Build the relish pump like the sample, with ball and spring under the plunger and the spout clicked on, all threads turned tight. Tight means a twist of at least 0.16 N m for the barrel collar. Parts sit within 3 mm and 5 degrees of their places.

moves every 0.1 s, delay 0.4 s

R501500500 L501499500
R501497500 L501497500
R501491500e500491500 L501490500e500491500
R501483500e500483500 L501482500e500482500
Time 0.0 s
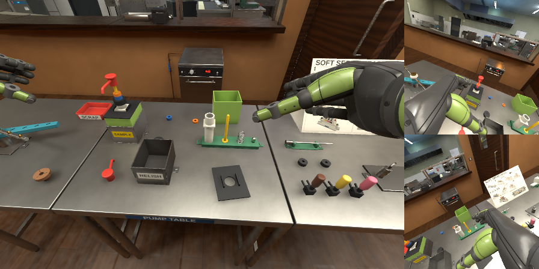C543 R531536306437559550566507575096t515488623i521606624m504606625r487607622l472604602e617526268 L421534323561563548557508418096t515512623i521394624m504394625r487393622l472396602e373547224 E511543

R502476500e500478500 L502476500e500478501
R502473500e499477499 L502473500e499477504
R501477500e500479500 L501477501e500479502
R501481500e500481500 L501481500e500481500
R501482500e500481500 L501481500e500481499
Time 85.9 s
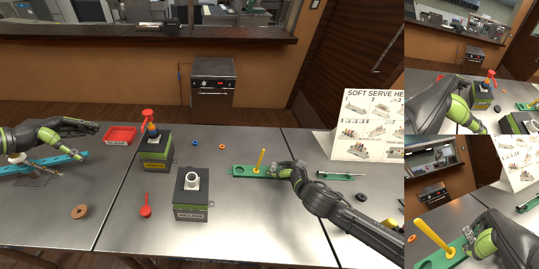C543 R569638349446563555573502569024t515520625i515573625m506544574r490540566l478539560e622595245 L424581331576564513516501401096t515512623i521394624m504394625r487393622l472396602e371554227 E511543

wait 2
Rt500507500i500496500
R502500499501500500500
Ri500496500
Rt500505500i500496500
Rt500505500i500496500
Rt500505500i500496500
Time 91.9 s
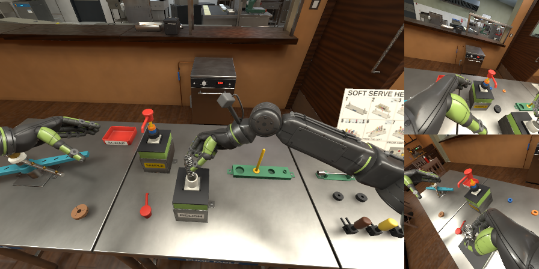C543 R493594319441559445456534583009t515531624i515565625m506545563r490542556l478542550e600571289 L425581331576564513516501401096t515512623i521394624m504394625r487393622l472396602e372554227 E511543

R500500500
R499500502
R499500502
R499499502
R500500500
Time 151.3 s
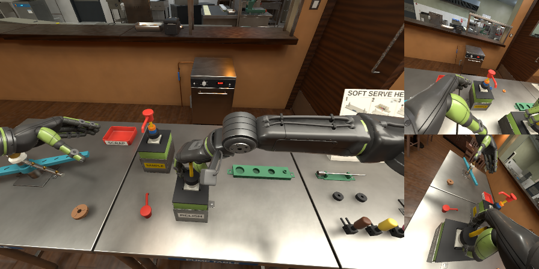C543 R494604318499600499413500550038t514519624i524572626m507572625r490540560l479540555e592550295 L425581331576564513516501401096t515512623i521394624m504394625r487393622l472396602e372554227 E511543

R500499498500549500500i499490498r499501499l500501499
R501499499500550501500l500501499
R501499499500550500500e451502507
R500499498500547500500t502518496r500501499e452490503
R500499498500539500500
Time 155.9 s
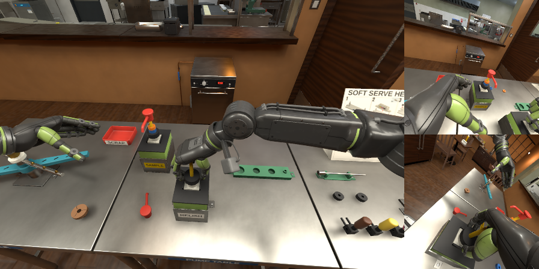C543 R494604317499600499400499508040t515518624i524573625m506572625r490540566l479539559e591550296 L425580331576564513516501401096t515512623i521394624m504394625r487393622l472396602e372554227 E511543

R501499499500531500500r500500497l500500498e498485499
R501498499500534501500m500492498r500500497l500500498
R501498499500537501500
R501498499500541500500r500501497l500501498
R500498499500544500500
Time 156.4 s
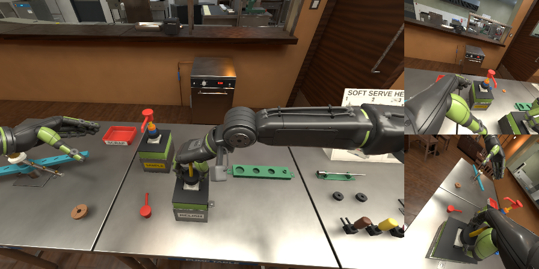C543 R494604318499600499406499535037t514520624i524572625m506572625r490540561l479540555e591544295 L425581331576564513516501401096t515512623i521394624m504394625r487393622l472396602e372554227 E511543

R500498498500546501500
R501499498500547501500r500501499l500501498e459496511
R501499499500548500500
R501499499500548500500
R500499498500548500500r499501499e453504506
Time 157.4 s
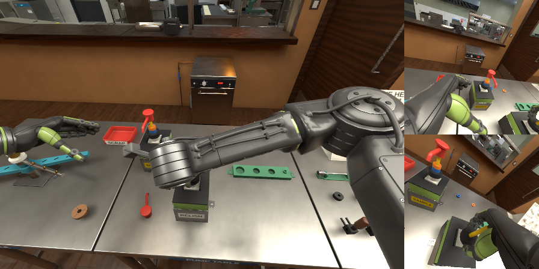C543 R494605318499600501540499592037t514520624i524572625m506572625r490542556l478542551e562543302 L425581331576564513516501401096t515512623i521394624m504394625r487393622l472396602e372554227 E511543

hold
hold
Rt501509499i500495500m500496499
R500499499500499500500t499500500i500499500m500499500
R500499499500497500500t500498500i500502500m500502500
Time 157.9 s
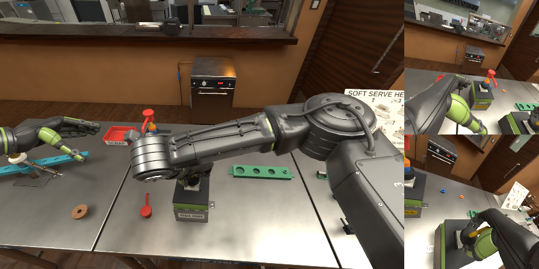C543 R494605318499600501564500577037t514520624i524572625m506572625r490542556l478542551e554546303 L425581331576564513516501401096t515512623i521394624m504394625r487393622l472396602e372554227 E511543

R501499499500493500500t500496500i500504500m500504500
R501499499500486500500t501495500i500506500m500506500r500499502l500499501
R501499499500477500500r501497503l501497503
R502498499500466500500t501499500i500502500m500502500r500499506l500499504e528502499
R502498499500458500500r500500504l500499503
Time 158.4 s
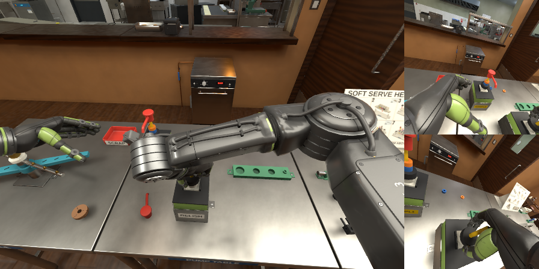C543 R494605318500600501561500579041t514518624i524574626m506574626r490542556l478542551e554545303 L425581331576564513516501401096t515512623i521394624m504394625r487393622l472396602e372554227 E511543

R502499499500454500500r500499503l500499506
R501498499501454500500r500500502
R500499499500454500500r500500502
R500499499500453500500r500500502
R501499499500455500500r500500502e530502489
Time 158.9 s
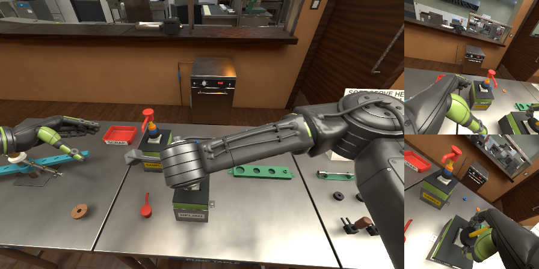C543 R494604318499600500507500600050t515514624i524579626m506579626r490540562l478540555e567545302 L425580331576564513516501401096t515512623i521394624m504394625r487393622l472396602e372554227 E511543

R501499500500457500500r500500502
R500499500500460501500
R500500499499463501500
R501500499500465500500
R501499500500469500500
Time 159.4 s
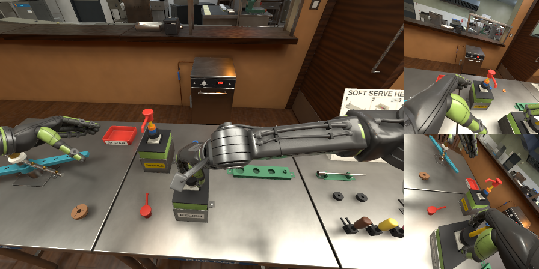C543 R494604317500600500429500570049t515515624i524579626m506579626r490540565l478539559e587546297 L425580331576564513516501401096t515512623i521394624m504394625r487393622l472396602e372554227 E511543

R501499499500476501500
R501499498500487501500
hold
hold
hold
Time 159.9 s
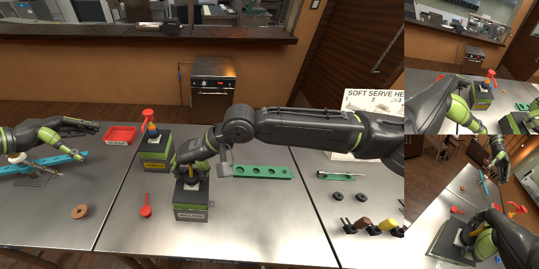C543 R493604318499600499401499514049t515515624i524579626m506579626r490540566l478539559e591550296 L425581331576564513516501401096t515512623i521394624m504394625r487393622l472396602e372554227 E511543

hold
Rt500505500i500494500m500494500
hold
Rt500505500i499494500m500494500
Rt500499500i499494500m500494500
Rt500501500i500498500m500499500
Rt501508499i500496499m500497499r500501499l501500499
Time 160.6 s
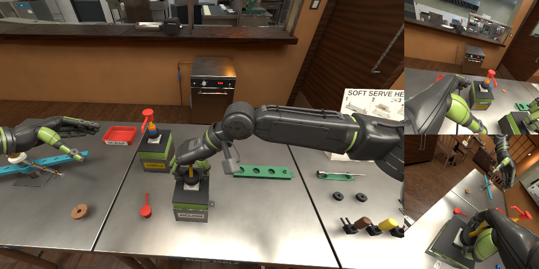C543 R493604317498600499400498507047t515515624i524577626m506578626r490540566l478539559e591553296 L425581331576564513516501401096t515512623i521394624m504394625r487393622l472396602e372554227 E511543

Rt501517497i499495498m500495498r500500497l501501497
Rt501520496i499492498m500493497
R501499499500503500500t501518496r500500497l501500497
R501499499500513500500t501518496i499490498m500491497r500500497l500500498
R501498499501523500500r500500497l500500498
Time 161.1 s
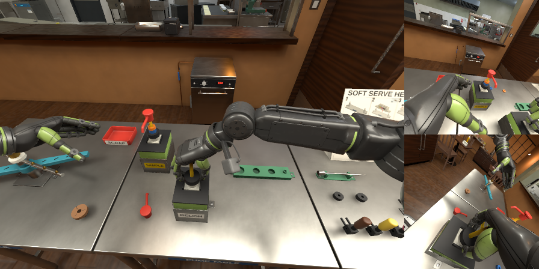C543 R493604317498600499400498507040t515517625i524572626m506572626r490540566l478539559e591553296 L425581331576564513516501401096t515512623i521394624m504394625r487393622l472396602e372554227 E511543

R501498499501529500500r500500497l500500498
R501499499500533500500e498500501
R501498499500537500500t503518496r500501497l500501498
R501498499500541500500
R501498499500544500500
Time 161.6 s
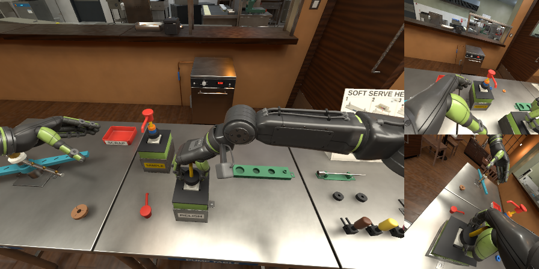C543 R494605317499600499403499525037t514520624i524572625m507572625r490540561l479540555e592549295 L425581331576564513516501401096t515512623i521394624m504394625r487393622l472396602e372554227 E511543

R500499499500546501500r499501499l500501499
R500499498500548501500
R501498498500548500500
R501499499500547500500r500501499l500501499
R500499499500548500500e454505507
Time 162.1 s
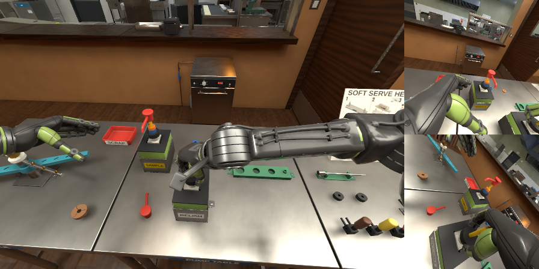C543 R494605318499600500442500582037t515520624i524572625m507572625r490541557l478541552e586548298 L425580331576564513516501401096t515512623i521394624m504394625r487393622l472396602e372554227 E511543

R500500498500545500500e457502504
R500499497500536500500e466494501
R501499498499525500500
R501499498499513500500e486496499
hold
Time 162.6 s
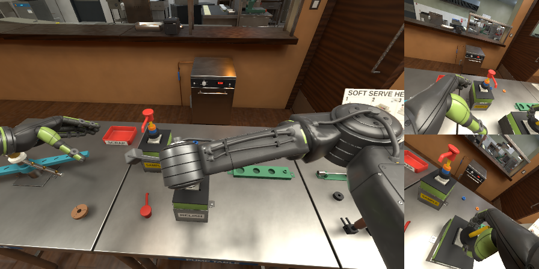C543 R494605318499600501527500596037t514520624i524572625m507572625r490542556l478542551e564550303 L425580331576564513516501401096t515512623i521394624m504394625r487393622l472396602e372554227 E511543

hold
hold
hold
R501499499500499500500t503515497i499492498m499492498r500501500
Rt501506499i500496499m500497499
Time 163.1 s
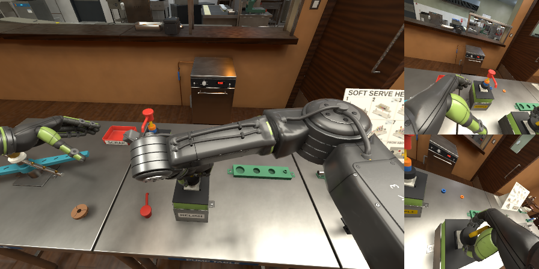C543 R494605318500600501562499578037t514520624i524572625m507572625r490542556l478542551e554548303 L425580331576564513516501401096t515512623i521394624m504394625r487393622l472396602e372554227 E511543

R501499499500497500500t500499500i500501500m500501500r500499500
R501499499500493500500t500497500i500503500m500503500r500499500
R501498499500485500500t500496500i500505500m500505500
R501498499500476500500t500496500
R501499499500465500500t500498500i500503500m500504500r500500502l500499501
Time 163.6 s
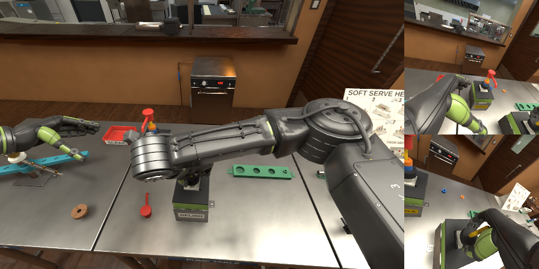C543 R494605318500600501562500579038t515519624i524572625m506572625r490543556l478542551e554548303 L425580331576564513516501401096t515512623i521394624m504394625r487393622l472396602e372554227 E511543

R501499499500456500500r500500504l500499503
R502498499500452500500r500499503l500499504e543494493
R502499499500451500500r500499506l501498506
R501499499500451501500r500500504
R500499499500452501500i499501500r500500504l500500502e537503488
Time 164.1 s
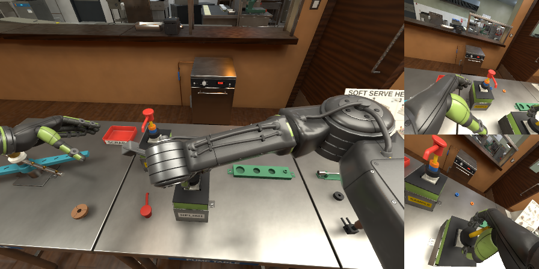C543 R494605318500600500529500596048t514514624i524578625m507578625r490542556l478542551e563546303 L425580331576564513516501401096t515512623i521394624m504394625r487393622l472396602e372554227 E511543

R500499499500456500500l500500502
R500499500500459500500r500500502e517493492
R500500499500461501500r500500502
R501499500500464501500
R501499499500465500500r500499501
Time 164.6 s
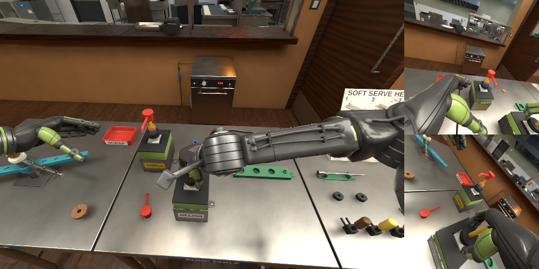C543 R494605317499600500442500581049t514514624i524578625m507579625r490541563l478540558e586546298 L425581331576564513516501401096t515512623i521394624m504394625r487393622l472396602e371554227 E511543

R501499499500467500500e496525504
R501500499500471501500
R501500498500480501500
hold
hold
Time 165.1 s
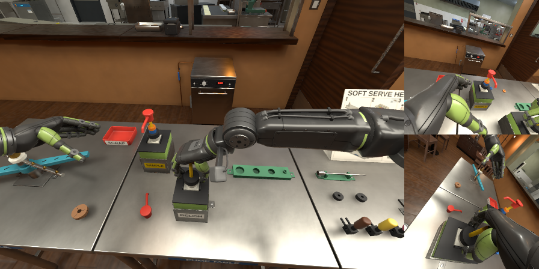C543 R494605318499600499403499523050t514514624i523579625m507579625r490541566l478539559e591547295 L425581331576564513516501401096t515512623i521394624m504394625r487393622l472396602e372554227 E511543

R501499499
hold
hold
R502500500
R502500500500500499500
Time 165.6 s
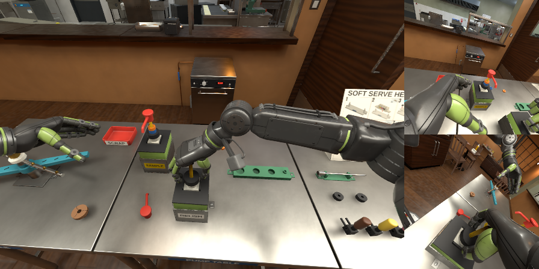C543 R493605317498600499400498494050t514514624i523579625m507579625r490540566l478539559e589555296 L425581331576564513516501401096t515512623i521394624m504394625r487393622l472396602e372554227 E511543

R501499499
hold
hold
Rt501505500i500495500m500495500
hold
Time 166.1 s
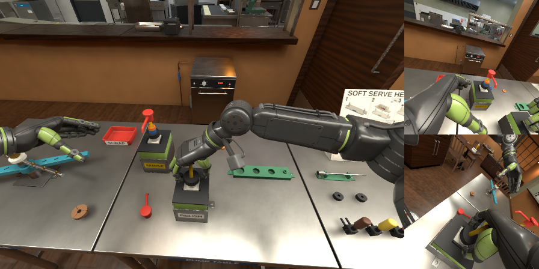C543 R494605318499600499400499494050t514514624i523579625m507579625r490540566l478539559e589555297 L425581331576564513516501401096t515512623i521394624m504394625r487393622l472396602e372554227 E511543

Rt500505500i500495500m500495500
Rt500504500i501500500m500495500
Rt500499500i500501500m500495500
Rt500504499i500497499m500498499r500500499
Rt501511498i499494499m500496498r500500497l501500498
Rt501519497i499491499m500494498
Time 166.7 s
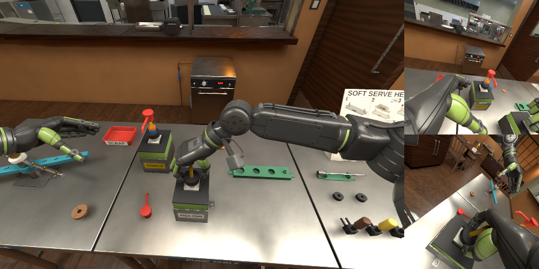C543 R494605318499600499400499494041t515519624i524575625m506574625r490540566l478539559e589555297 L425581331576564513516501401096t515512623i521394624m504394625r487393622l472396602e372554227 E511543

R501499499500503501500t501517497i499493499r500500497l501501497
R501498499500514501500t501517497i499491499m499492498r500500497
R501498499501524500500m499491498r500500497l500500498
R501499498501530500500r500500497l500500498
R501499498500534500500r500500497l500500498e502487498
R501499498499537500500e497512502
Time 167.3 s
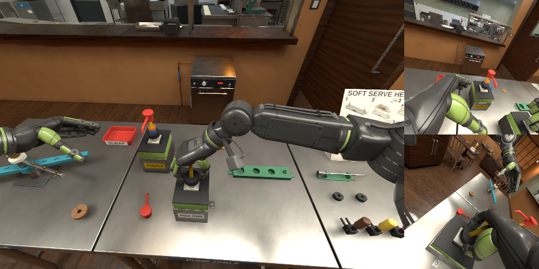C543 R494605318498600498400498499038t515521624i524574625m507573625r490540563l479540556e589555296 L425581331576564513516501401096t515512623i521394624m504394625r487393622l472396602e372554227 E511543

R501499499500541500500r500501498l500501498e492528506
R501498500500544501500
R501498500500542501500
R501498499501537500500t503517496r499501498l500501498
R500499498500531500500
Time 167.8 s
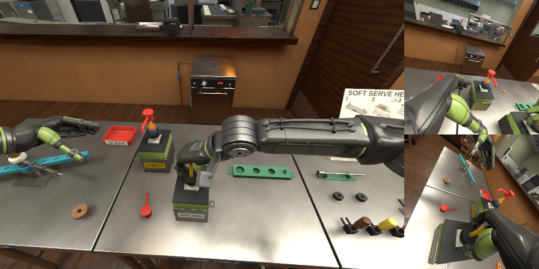C543 R494605317499600499417500556037t514521624i524573625m506572625r490540559l479540554e592551295 L425581331576564513516501401096t515512623i521394624m504394625r487393622l472396602e372555227 E511543

R500499498500526500500
R501499499500523500500r500502499e475491506
R501499499500523500500
R501499498500524500500
R500499498500523500500t507516497e474494504
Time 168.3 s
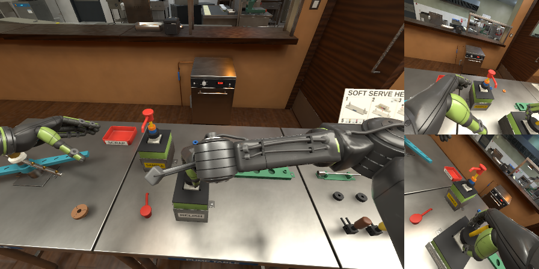C543 R494605318499600500472499596037t513521624i524573625m506572626r490541556l478542551e581555300 L425580331576564513516501401096t515512623i521394624m504394625r487393622l472396602e372554227 E511543

R500499499500523500500e474485503
R501499499500521500500
R501499499500512500500t510516497i498491498m500492497
hold
R500499498
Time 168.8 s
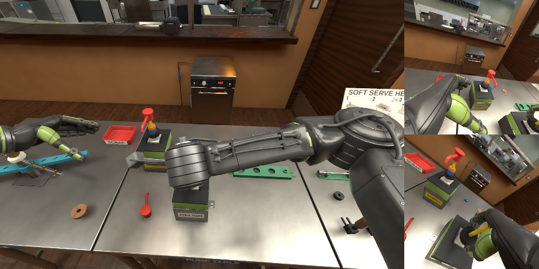C543 R494604318499600501514499599036t511521624i524573625m506572626r490543556l478542551e569552302 L425580331576564513516501401096t515512623i521394624m504394625r487393622l472396602e372554227 E511543

hold
R500499499500501500500t511516497i498490498m500494498
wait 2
R500499499500507501500t512516497e491499500
R500499499500514501500
R499499499500517500500
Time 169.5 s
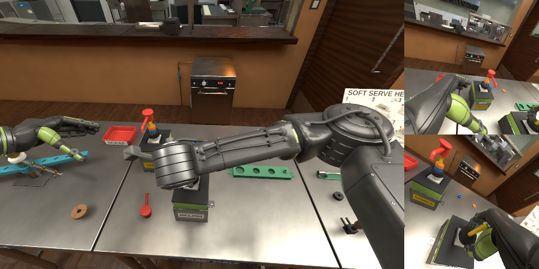C543 R494605318500600501528499596035t511521624i524573625m506571625r490543556l478542551e564550303 L425580331576564513516501401096t515512623i521394624m504394625r487393622l472396602e372554227 E511543

R499499499500515500500e485498501
R500500499500510501500 Le500498500
Re495497500
Rt511516497i498489498m500498500
hold
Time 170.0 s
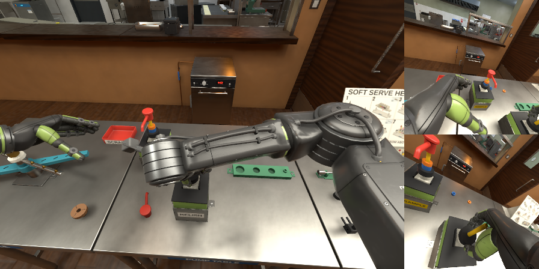C543 R494604318500600501545499589035t511521624i525573625m506570625r490543556l478542551e560550303 L425580331576564513516501401096t515512623i521394624m504394625r487393622l472396602e372555227 E511543

hold
hold
hold
R500500500499500500500t506508499i499494499m500499500
R500500500499499500500t500499500i500499500m500499500
R500500501500497500500t500498500i500502500m500502500
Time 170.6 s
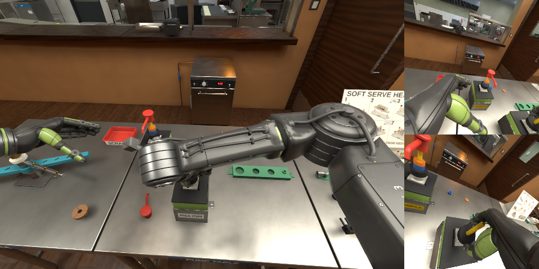C543 R494606318500600501550499586034t514522624i524574625m506568624r490543556l478542551e558550304 L425581331576564513516501401096t515512623i521394624m504394625r487393622l472396602e372555228 E511543

R500500500500494500500t501496500i500504500m500504500
R500500499500488500500t502494500i500507500m500509500r500499502l500499501
R501499499500480500500t502494500i500505500m500509500r500498506l501497503
R502498499500470500500t502497500i500501500m501508500r500499504l500499504
R502498499500462500500t501499500m500503501r500497504l500499503
R501499499500459501500m500500501r500499505l501499505e539496493
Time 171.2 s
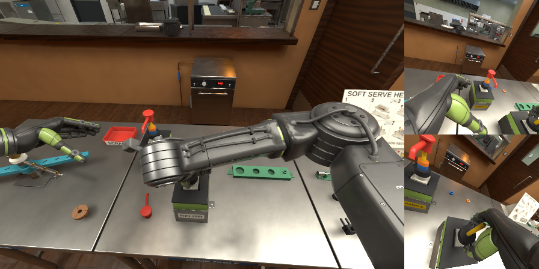C543 R494606318500600501546499589039t513519624i524576626m506571625r490543556l478542551e559550303 L425581331576564513516501401096t515512623i521394624m504394625r487393622l472396602e372555227 E511543

R501499499500459501500t500501500
R501499499500459500500r500501503l501500504
R500499499500460500500r500500502l500500502
R500499499500466500500r500500501e524499491
R501499500500475501500
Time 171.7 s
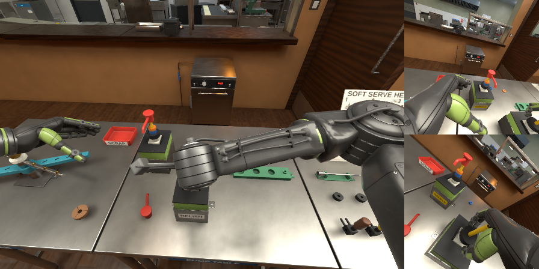C543 R494605318499600500489500599051t515514624i524579626m506580625r490539562l478539556e574548301 L425581331576564513516501401096t515512623i521394624m504394625r487393622l472396602e372555227 E511543

R501499500500487501500
R500498499
hold
R501499499500500500500
hold
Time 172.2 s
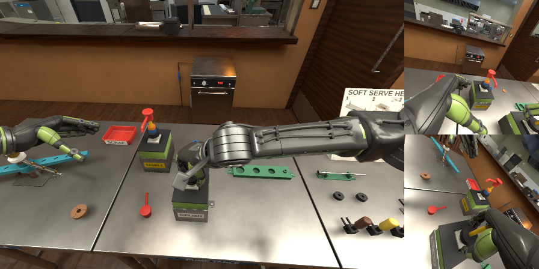C543 R494604318499600499431500572049t515515624i524579626m506579626r490540566l479539559e589547296 L425580331576564513516501401096t515512623i521394624m504394625r487393622l472396602e372555227 E511543

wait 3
R501499498
hold
R501499498
hold
hold
Rt500505500i500495500m500495500
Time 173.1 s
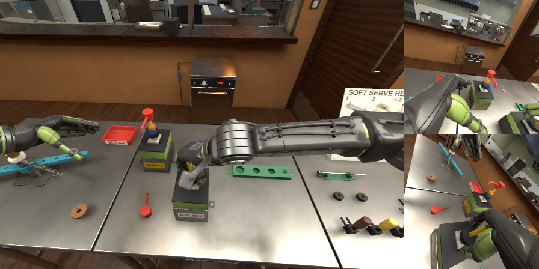C543 R494604318498600499428499569049t515515624i524579626m506579626r490540566l479539560e589547296 L425580331576564513516501401096t515512623i521394624m504394625r487393622l472396602e372555227 E511543

hold
Ri500494500m500495500
Rt500504500i500494500m500494500
Rt500501500i500498500m500498500
Rt500509499i499496499m500496499r500500498l500500499
Rt501515497i499493498m500494497r500500497l501500497
Rt501518496i499492498m500493497r500500497
R501499499500502500500t501518496i499490498m500491497r500500497l501501497
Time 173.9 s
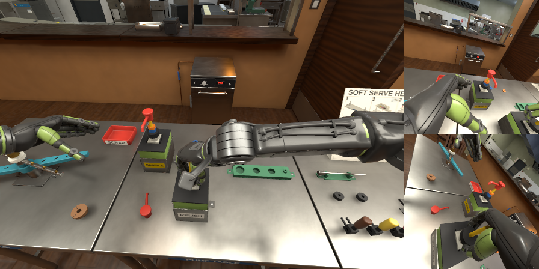C543 R494604318498600500428499569040t515519624i524574626m506574626r490540566l479539560e589547296 L425580331576564513516501401096t515512623i521394624m504394625r487393622l472396602e372555227 E511543

R500498499500511500500r500500497l501500497
R500499498500522500500r500500497l500500498
R501499498500534500500r500500497l500500498
R502499499500544500500t505517497r500501497l500500498e465497512
R503500499501548500500
R504501500500549500500t510517497i499495499m499488497r500501498l500501498e453499510
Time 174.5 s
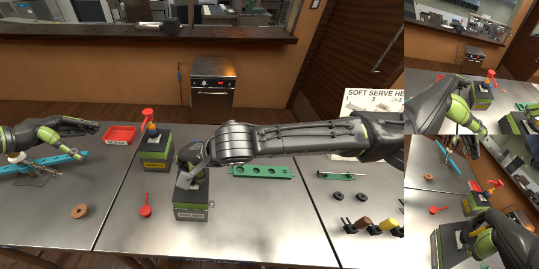C543 R494604318499600499433500574038t514520624i524573625m506573625r490540561l479539555e588547297 L425580331576564513516501401096t515512623i521394624m504394625r487393622l472396602e372555227 E511543

R504501499500550500500e452504508
R504501498499548499500e454507505
R503501498499541499500i498494499m498486496r499501499l500501499e461507502
R503501497499531499500e471502500
R504501496499517499500t500512497i498497500m498486496r499502499
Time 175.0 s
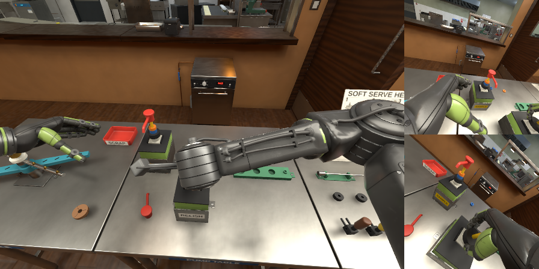C543 R494605318498600501503499600035t512522624i525569625m507575625r490541558l479540552e571547302 L425581331576564513516501401096t515512623i521394624m504394625r487393622l472396602e372555227 E511543

hold
R504501496
R503501496499501500500
hold
hold
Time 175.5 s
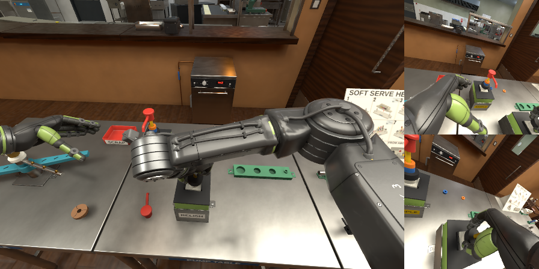C543 R494604318499600502562499579031t518525624i524567625m507575625r490542556l478541551e556548303 L426580331576564513516501401096t515512623i521394624m504394625r487393622l472396602e373555227 E511543

R503501496499500499500t499510498i500498500m499491498
R503501496499499499500t500503500i500499500m500497500
R503501496499497500500t500499500i500501500m500501500
R503501497499494500500t500497500i500503500m500503500
R502501497499485500500t499495500i499505500m500505500
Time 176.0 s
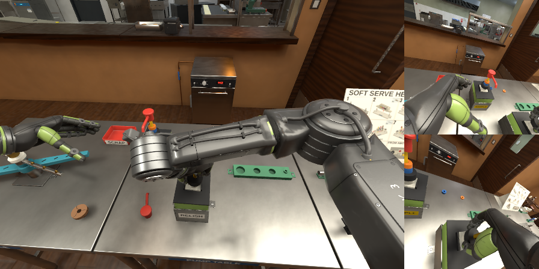C543 R494604318499600502562499578032t518524624i523568625m507574625r490543556l478541551e555548303 L425580331576564513516501401096t515512623i521394624m504394625r487393622l472396602e372555227 E511543

R502500498499474500500t497493500i499510500m499506499r500498504l500500503
R501499499499461500500t496492500i499509499m499502499r500499504l500499503e532490498
R501499500500452500500t497495500i500506500m500499500r500498507l501498506
R501499500500448500500t498499500i501501500m500498500l500499503
R501499499500447500500i501499500r500500503l500500503e547500489
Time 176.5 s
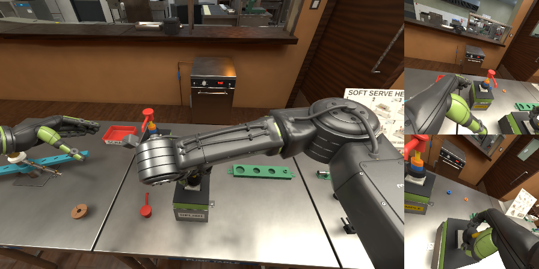C543 R494604317499600501548499588042t519519624i523573625m507579626r490543556l478541551e557548303 L425580331576564513516501401096t515512623i521394624m504394625r487393622l472396602e372555227 E511543

R500498499500447500500t500501500r500500502l500500502
R500498499500450500500i500499500r500500502
R500499499500457501500e524500490
R500499499500467502500r500500501l501500501
R500498499500481502500r500500501l501500501
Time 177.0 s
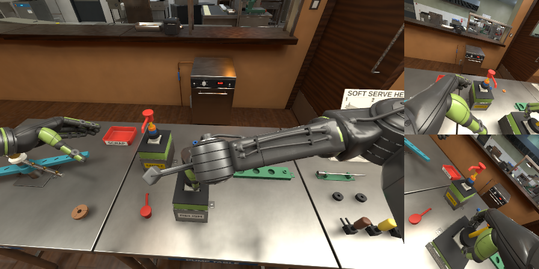C543 R494605317500600500461500592050t515514624i524580625m506579625r490541563l478540557e579546300 L425581331576564513516501401096t515512623i521394624m504394625r487393622l472396602e372555227 E511543

hold
hold
R501499499500500500500
hold
hold
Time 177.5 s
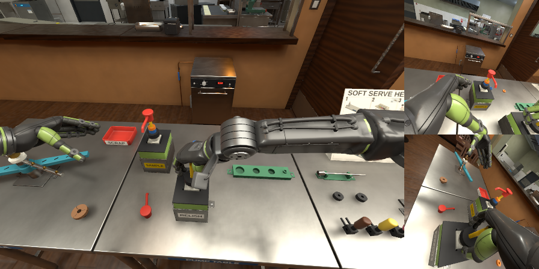C543 R494605317498600499416499554050t515514624i524579625m506579625r490540566l479539559e591546295 L425581331576564513516501401096t515512623i521394624m504394625r487393622l472396602e372555227 E511543

Rt500505500i500495500m500496500
Rm500495500
Rt500505500i500495500m500495500
Rt500498500i500495500m500495500
Rm500495500
Ri500501500m500495500
Rm500495500
Rt500507499i499497499m500498499
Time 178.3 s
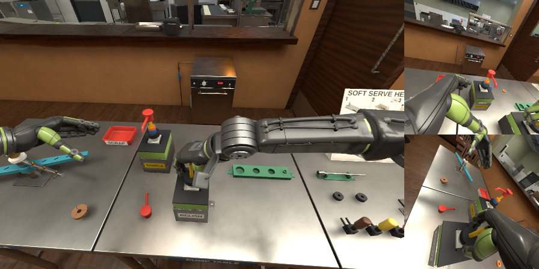C543 R494605317498600499416499554042t515518624i524574625m506575625r490540566l479539559e591546295 L425581331576564513516501401096t515512623i521394624m504394625r487393622l472396602e372555227 E511543

Rt501514498i499492499m500496498r500500497l500500498
Rt501519497i499490498m500493497
R501499499500501500500t501512498i500494499m500494498r500500497l501500497
R501499499500507500500r500500497
R501499499500516500500l501501498
